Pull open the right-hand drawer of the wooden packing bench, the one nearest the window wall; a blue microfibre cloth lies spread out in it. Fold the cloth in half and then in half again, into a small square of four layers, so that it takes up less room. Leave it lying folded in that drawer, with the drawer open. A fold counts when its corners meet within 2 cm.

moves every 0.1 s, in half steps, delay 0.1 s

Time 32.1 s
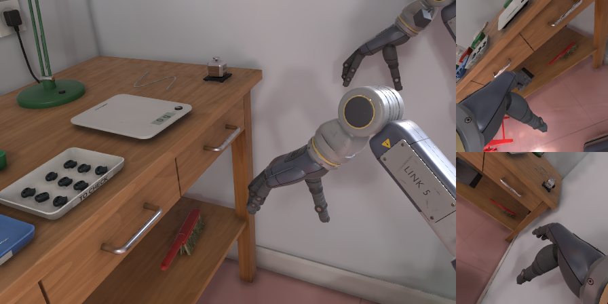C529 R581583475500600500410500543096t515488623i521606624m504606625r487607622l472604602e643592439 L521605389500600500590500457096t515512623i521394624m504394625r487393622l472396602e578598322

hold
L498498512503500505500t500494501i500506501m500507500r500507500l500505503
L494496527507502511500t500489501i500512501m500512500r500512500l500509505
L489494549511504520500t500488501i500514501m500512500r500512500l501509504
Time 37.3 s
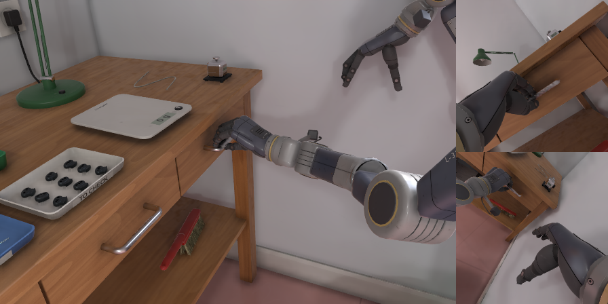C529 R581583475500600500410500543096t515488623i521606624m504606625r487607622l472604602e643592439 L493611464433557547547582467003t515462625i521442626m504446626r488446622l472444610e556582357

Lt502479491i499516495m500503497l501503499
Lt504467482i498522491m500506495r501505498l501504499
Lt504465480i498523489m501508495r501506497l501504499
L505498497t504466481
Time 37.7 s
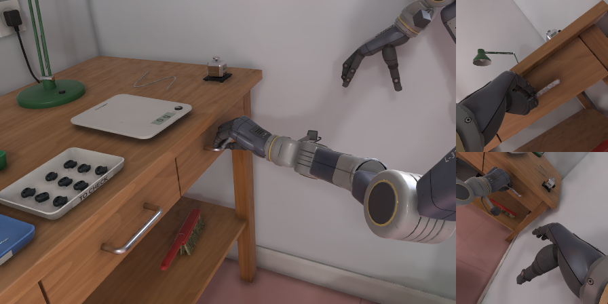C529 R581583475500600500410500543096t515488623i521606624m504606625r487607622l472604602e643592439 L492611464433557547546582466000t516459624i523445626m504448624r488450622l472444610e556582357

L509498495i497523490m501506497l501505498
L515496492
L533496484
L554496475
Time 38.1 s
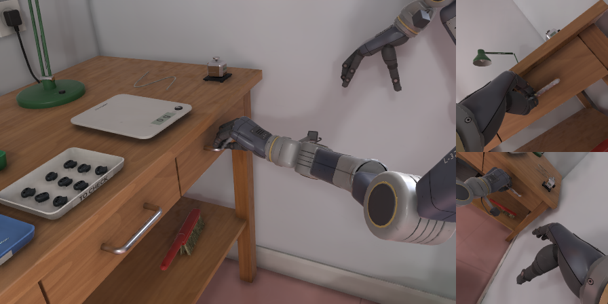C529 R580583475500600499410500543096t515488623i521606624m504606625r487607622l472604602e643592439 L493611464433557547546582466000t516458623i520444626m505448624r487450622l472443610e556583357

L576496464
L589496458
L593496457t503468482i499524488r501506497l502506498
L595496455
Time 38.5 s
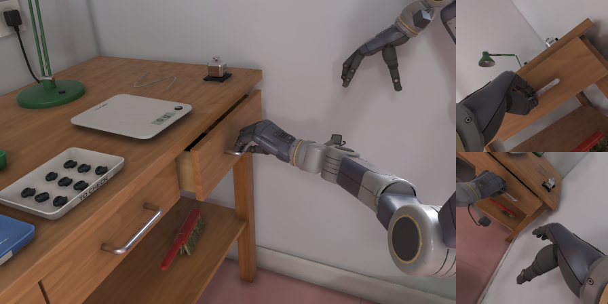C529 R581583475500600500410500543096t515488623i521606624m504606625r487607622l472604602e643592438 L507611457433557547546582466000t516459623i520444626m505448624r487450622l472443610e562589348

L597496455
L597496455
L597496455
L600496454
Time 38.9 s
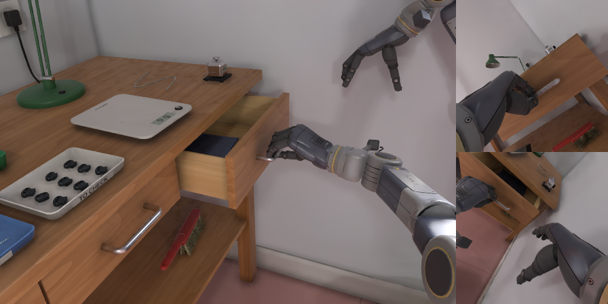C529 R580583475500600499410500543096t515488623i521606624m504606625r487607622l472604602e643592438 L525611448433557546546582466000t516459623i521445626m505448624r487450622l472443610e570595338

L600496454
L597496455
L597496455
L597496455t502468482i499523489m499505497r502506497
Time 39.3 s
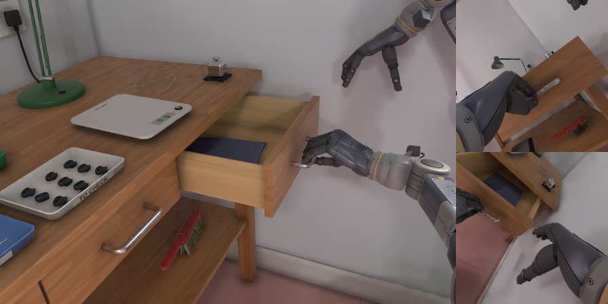C529 R580583475500600499410500543096t515488623i521606624m504606625r487607622l472604602e643592438 L543611440432557546546582466000t516459623i521445626m505448624r487450622l472443610e575597330

L595496457
L587496460
L574496466
L559496472
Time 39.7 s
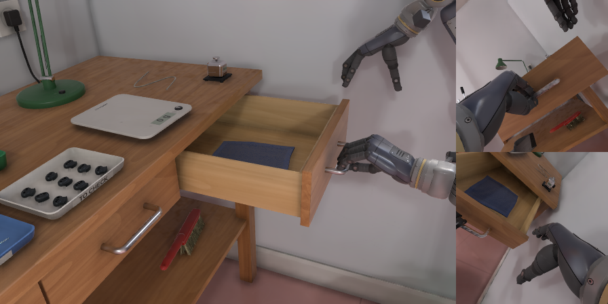C529 R580583475500600500410500543096t515488623i521606624m504606625r487607622l472604602e643592439 L559611432432557546546582466000t516458623i520445626m504448624r488450622l471443610e578598325

L543496480
L532496486t502469483i499524489m501504498l503506498
L524496489
hold
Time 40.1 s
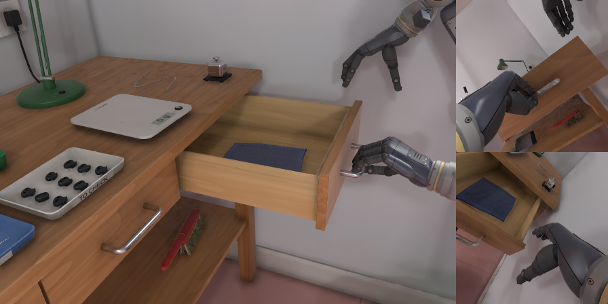C529 R580583475500600500410500543096t515488623i521606624m504606625r487607622l472604602e643592439 L564611429432557546546582466000t516458623i521444626m504448624r488450622l472443610e578598325

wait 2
L513496494t500483493i498512495m500502499r500503498l501503499
L511496495t500499500i500501500m500501500r500501500l500501500
Lt500501500i500499500m500499500r500499500l500498500
L507496495t500502500i501498500m500497500r500497500l500497500
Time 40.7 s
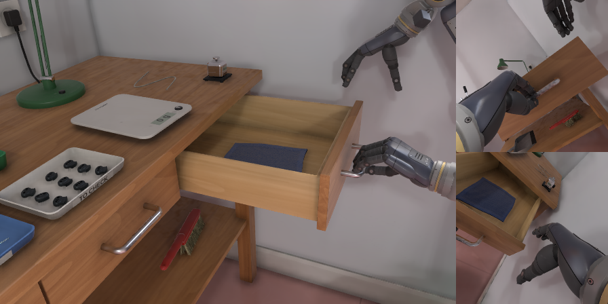C529 R581583475500600500410500543096t515488623i521606624m504606625r487607622l472604602e643592439 L565611429433557547547582466000t516460624i522442627m504447625r487449622l472442610e578598325

L505498497t500503499i500498499m500496499r500497499
L500498498t500508500i500492500m500492500r500489499l500493500
L498498498t499515500i500486499m500486500r500484500l500492500
Lt499512501i499490499m500487500r501489499l501492500
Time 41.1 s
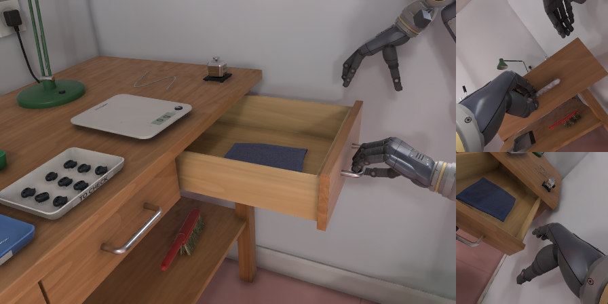C529 R581583475500600500410500543096t515488623i521606624m504606625r487607622l472604602e643592439 L565611429433557548547582467013t516466624i522436627m504440625r487440622l472436610e578598324

L503494494i499497499m500493500r500493500l500493500
L507488491t500498500i499506499m500503500r500501500l500500499
L514472488498500498500i500506500
L514452486497500493500t500497500i500504500r500503500
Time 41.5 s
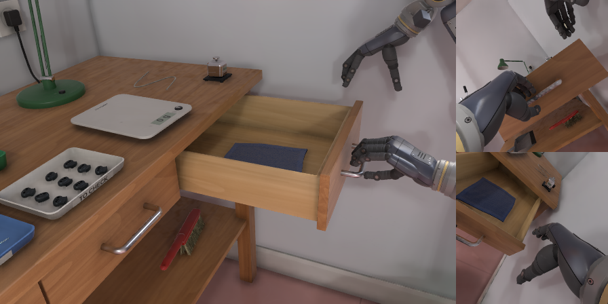C529 R581583475500600500410500543096t515488623i521606624m504606625r487607622l472604602e643592439 L566609428433558547547582466026t515474624i521432625m504432625r488432622l473431609e578598323

L506430487493500489500
L495416489490500484500
L482414497487498480500
L467422507485496480500
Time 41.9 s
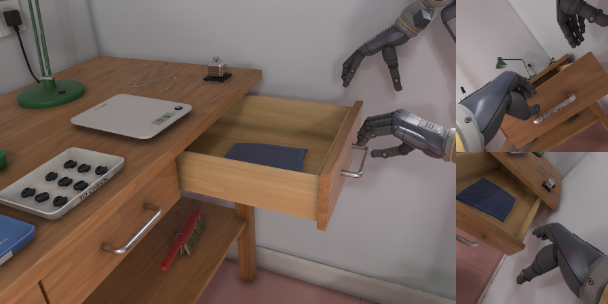C529 R581583475500600500410500543096t515488623i521606624m504606625r487607622l472604602e643592439 L566594426440567543555574462022t515472624i521435625m504435625r488434622l473432609e578598323

L447444521485492478500
L429466532485490476500
L416478538486488474500
L411488542484486471500
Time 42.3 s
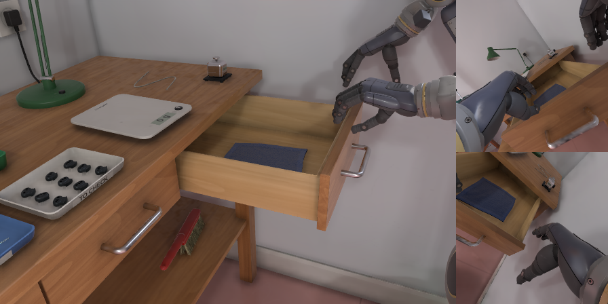C529 R581583475500600500410500543096t515488623i521606624m504606625r487607622l472604602e643592439 L553584431451581531569558458022t515472624i521435625m504435625r488434622l473432609e575596335

L413500540484484471500
L422516537486486472500
L433536533488488472500
L439554528490488472500
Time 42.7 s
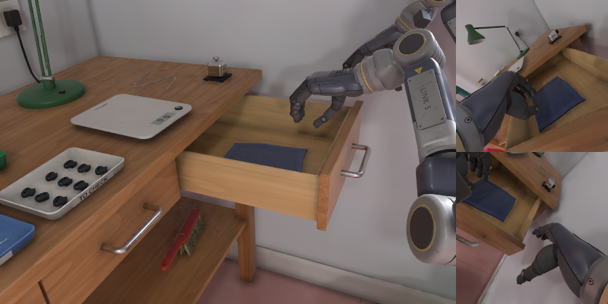C529 R581583475500600500410500543096t515488623i521606624m504606625r487607622l472604602e643592439 L536587440468593516584536460022t515472624i521435625m504435625r488434622l473432609e569589352

L444566524490486470500
L448570525490486470500
L452568523490488472500
L454564522491490477500
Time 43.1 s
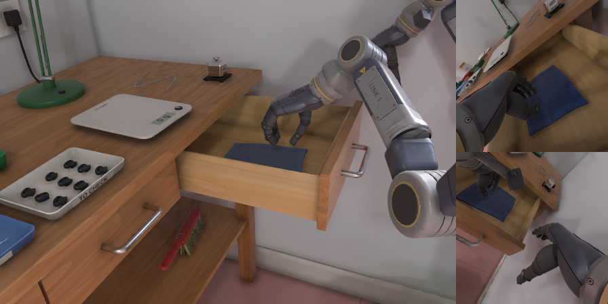C529 R581583475500600500410500543096t515488623i521606624m504606625r487607622l472604602e643592439 L524602445489599505594512467022t515472624i521435625m504435625r488434622l473432609e565584360

L465554515494494483500
L477544509497496490500
L487536504
L492528501
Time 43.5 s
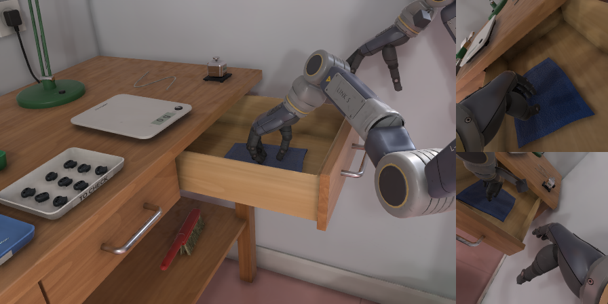C529 R581583475500600500410500543096t515488623i521606624m504606625r487607622l472604602e643592439 L518613449501600500596499471022t515472624i521435625m504435625r488434622l473432609e562579365

L496520501
L498512500
hold
Lm500499501
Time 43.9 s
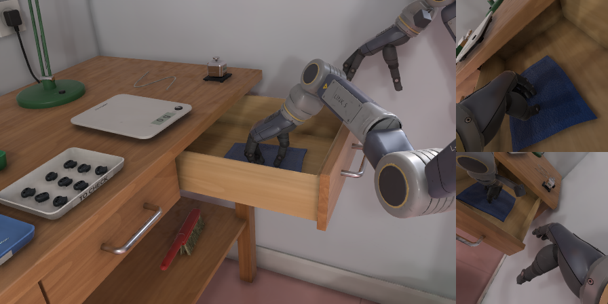C529 R581583475500600500410500543096t515488623i521606624m504606625r487607622l472604602e643592439 L517617449500600501596500471022t515472624i521435625m504435625r488434622l473432609e562579365

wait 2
L505504495498502500500
L512504490498506500500i500499500
L525504481500514500500i500499500
L534502475500518500500
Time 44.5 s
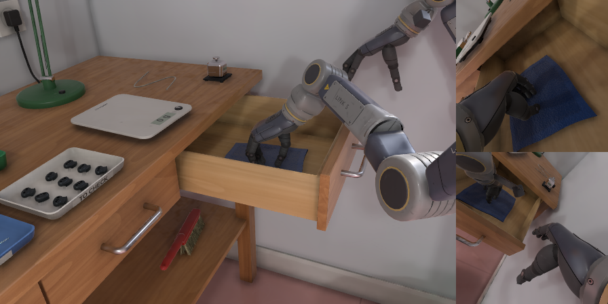C529 R581583475500600500410500543096t515488623i521606624m504606625r487607622l472604602e643592439 L518617449500600500595500468022t515471624i521434625m504435625r488434622l473432609e562579365

L538502473498520500500m500499500
L536502475498520500500
L527502480500516500500
L518500486500510498500
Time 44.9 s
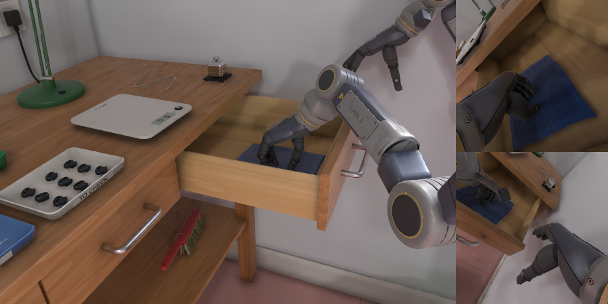C529 R581583475500600500410500543096t515488623i521606624m504606625r487607622l472604602e643592439 L525617444499600500589501455022t515471624i521434625m504434625r488434622l473432609e565585357

L509490493i500501500
L498480500m500501500
L472472514498500498500
L445474529497500495500
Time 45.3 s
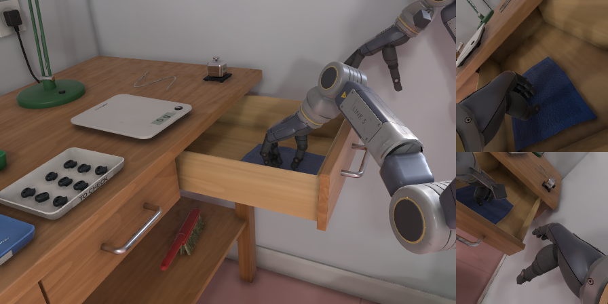C529 R581583475500600500410500543096t515488623i521606624m504606625r487607622l472604602e643592439 L526614443501600500588500452022t515471624i521435625m504434625r488434622l473432609e565586356

L425480542497500493500
L417486547497500493500
L428490538499500496500
L448492527500500498500
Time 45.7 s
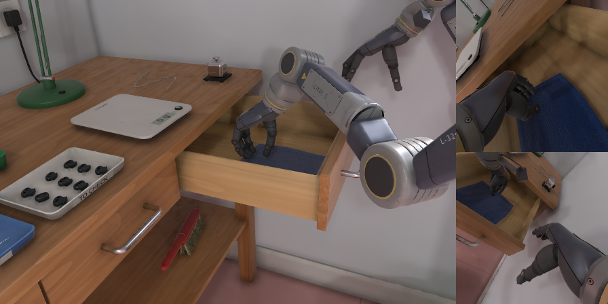C529 R581583475500600500410500543096t515488623i521606624m504606625r487607622l472604602e643592439 L509610453505600497588494453022t515471624i521435625m504435625r488434622l473432609e557575367

L472494514500500498500
L492496503
hold
hold
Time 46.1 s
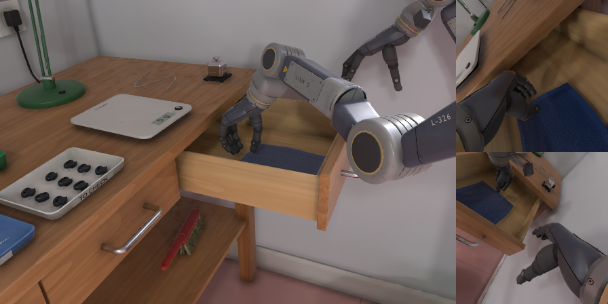C529 R581583475500600500410500543096t515488623i521606624m504606625r487607622l472604602e643592439 L504610456507600496588492453022t515471624i521435625m504435625r488434622l473432609e553568372

L500508498
L498518500
L498526500
L498528500
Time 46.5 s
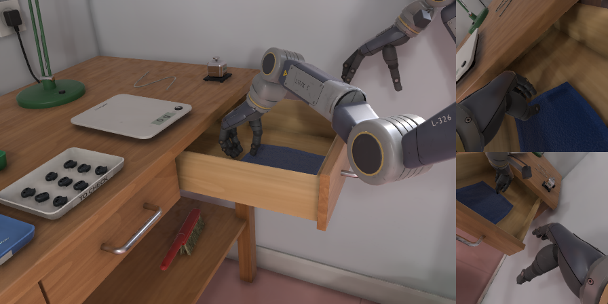C529 R581583475500600500410500543096t515488623i521606624m504606625r487607622l472604602e643592439 L504613456507600497588492453022t515471624i521435625m504435625r488434622l473432609e553568372

L500524498
L500514498
L500504498
hold
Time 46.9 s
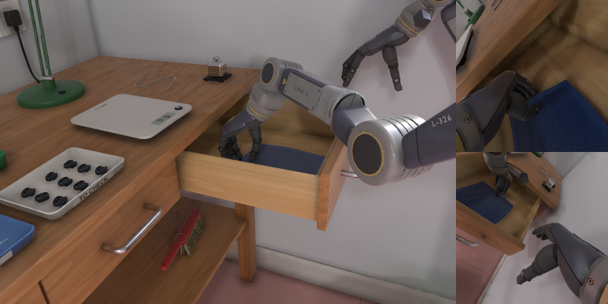C529 R581583475500600500410500543096t515488623i521606624m504606625r487607622l472604602e643592439 L504617456507600497588493452022t515472624i521435625m504435625r488434622l473432609e553568372

L503502496t500496500i500503500m500504500r500504500l500503501
Lt500495500i500504500m500505500r500505500l500504501
Li500505500m500505500r500505500l500505500
Lt500495500i500505500m500505500r500505500l500506500
Lt500495500i500505500m500505500r500505500l500506500
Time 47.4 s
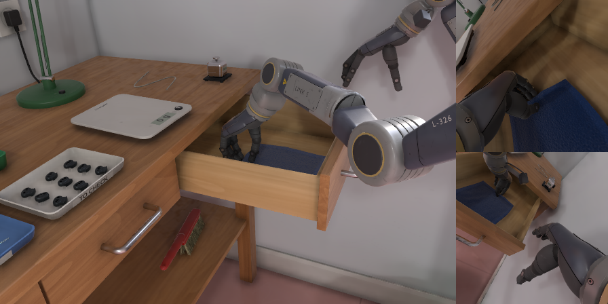C529 R581583475500600500410500543096t515488623i521606624m504606625r487607622l472604602e643592439 L504617456507600497588493452014t515468624i521439625m504439625r488439622l473436609e553568372

Lt500495500i500505500m500505500r500506500l500505500
L500502498t500494500i500505500m500505500r500506500l500506500
Lt500494500i500505500m500505500r500506500l500506500
Lt500493500i500506500m500506500r500506500l500506500
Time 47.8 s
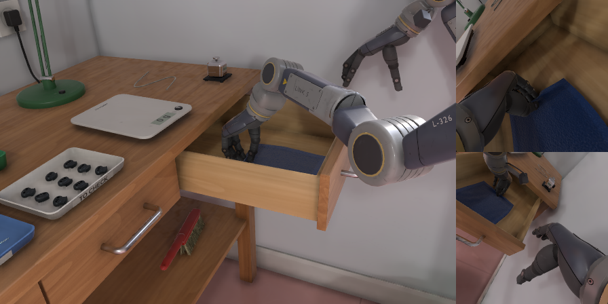C529 R581583475500600500410500543096t515488623i521606624m504606625r487607622l472604602e643592439 L504617456507600497588493452005t515464625i521445626m504445626r488446622l473443609e553568372

Lt501493499i500506499m500506499r500505500l500506500
Lt501495498m500504499
Lt502480493i499510496m500505497
Lt504466485i498517493m501509495
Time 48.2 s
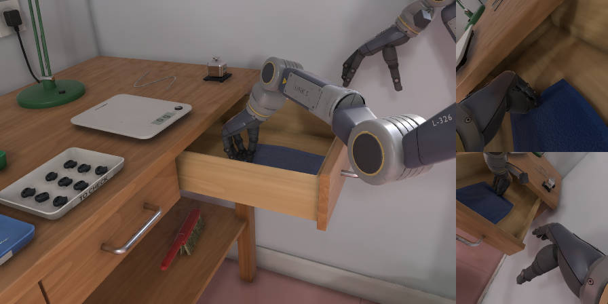C529 R581583475500600500410500543096t515488623i521606624m504606625r487607622l472604602e643592439 L504617456507600497588493452000t514464626i522448626m504449626r487452622l472450610e553568372

Lt506457477i497522489m501511493
hold
hold
Lm503510495
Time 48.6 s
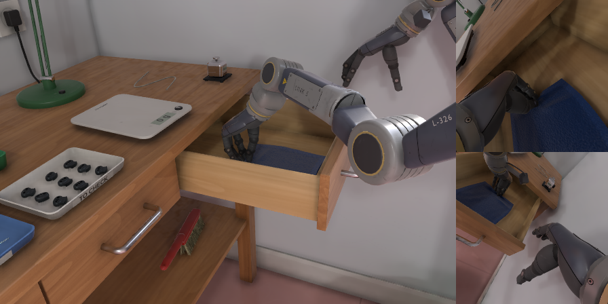C529 R581583475500600500410500543096t515488623i521606624m504606625r487607622l472604602e643592439 L504617456507600497588493452000t514461625i521448626m502451625r488453622l473451610e553568372

hold
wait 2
Lt505459478
L503498496
L505494495
